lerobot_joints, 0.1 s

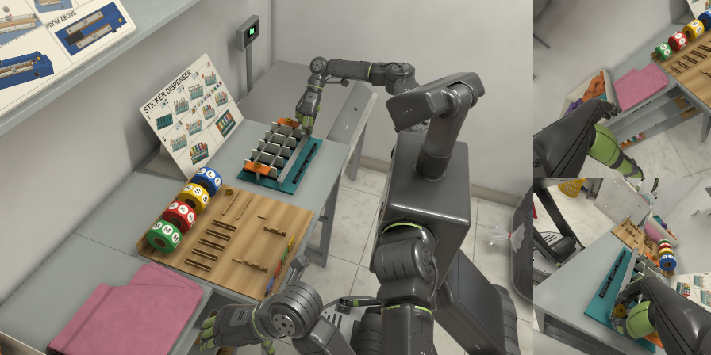R joints 96 80 -106 68 132 -85 -100, 394 -502 846, 1 1 -100, 13 99 1, 21, tips 15 30 124, 24 64 125, 6 66 125, -10 40 66, -21 39 59. L joints 140 107 -100 125 -91 95 -161, 310 438 1020, -1 0 -100, -100 0 1, 96, tips 15 12 123, 21 -106 124, 4 -106 125, -13 -107 122, -28 -104 102. Torso joints 327. Base. Camera 147 783 1792, 23 -70 -68, -95 -31 0
{"right_j1.pos": 95.6, "right_j2.pos": 79.7, "right_j3.pos": -105.9, "right_j4.pos": 68.0, "right_j5.pos": 132.3, "right_j6.pos": -85.3, "right_j7.pos": -99.9, "right_grip.pos": 22, "right_thumb_x.pos": 15.0, "right_thumb_y.pos": 29.6, "right_thumb_z.pos": 124.4, "right_index_x.pos": 23.9, "right_index_y.pos": 64.5, "right_index_z.pos": 125.4, "right_middle_x.pos": 6.3, "right_middle_y.pos": 66.2, "right_middle_z.pos": 125.0, "right_ring_x.pos": -10.0, "right_ring_y.pos": 40.3, "right_ring_z.pos": 65.7, "right_little_x.pos": -21.2, "right_little_y.pos": 39.2, "right_little_z.pos": 59.2, "left_j1.pos": 140.2, "left_j2.pos": 106.8, "left_j3.pos": -99.6, "left_j4.pos": 125.2, "left_j5.pos": -91.0, "left_j6.pos": 95.2, "left_j7.pos": -161.3, "left_grip.pos": 100, "left_thumb_x.pos": 15.1, "left_thumb_y.pos": 12.0, "left_thumb_z.pos": 123.1, "left_index_x.pos": 21.1, "left_index_y.pos": -105.7, "left_index_z.pos": 124.2, "left_middle_x.pos": 4.0, "left_middle_y.pos": -106.2, "left_middle_z.pos": 125.3, "left_ring_x.pos": -12.6, "left_ring_y.pos": -106.9, "left_ring_z.pos": 121.5, "left_little_x.pos": -28.2, "left_little_y.pos": -104.4, "left_little_z.pos": 102.2, "t1.pos": 327.3, "forward.pos": 0.0, "left.pos": 0.0, "turn_left.pos": 0.0}

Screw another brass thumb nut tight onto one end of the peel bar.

{"right_j1.pos": 95.7, "right_j2.pos": 80.2, "right_j3.pos": -105.9, "right_j4.pos": 68.7, "right_j5.pos": 132.0, "right_j6.pos": -84.6, "right_j7.pos": -98.4, "right_grip.pos": 18, "right_thumb_x.pos": 15.5, "right_thumb_y.pos": 32.6, "right_thumb_z.pos": 123.4, "right_index_x.pos": 23.7, "right_index_y.pos": 62.5, "right_index_z.pos": 125.1, "right_middle_x.pos": 6.3, "right_middle_y.pos": 63.7, "right_middle_z.pos": 124.6, "right_ring_x.pos": -10.1, "right_ring_y.pos": 40.2, "right_ring_z.pos": 64.9, "right_little_x.pos": -21.0, "right_little_y.pos": 39.1, "right_little_z.pos": 59.3, "left_j1.pos": 140.2, "left_j2.pos": 106.8, "left_j3.pos": -99.6, "left_j4.pos": 125.2, "left_j5.pos": -91.0, "left_j6.pos": 95.2, "left_j7.pos": -161.3, "left_grip.pos": 100, "left_thumb_x.pos": 15.0, "left_thumb_y.pos": 12.0, "left_thumb_z.pos": 123.1, "left_index_x.pos": 21.1, "left_index_y.pos": -105.6, "left_index_z.pos": 124.2, "left_middle_x.pos": 4.0, "left_middle_y.pos": -106.2, "left_middle_z.pos": 125.3, "left_ring_x.pos": -12.6, "left_ring_y.pos": -106.9, "left_ring_z.pos": 121.5, "left_little_x.pos": -28.2, "left_little_y.pos": -104.4, "left_little_z.pos": 102.2, "t1.pos": 327.3, "forward.pos": 0.0, "left.pos": 0.0, "turn_left.pos": 0.0}
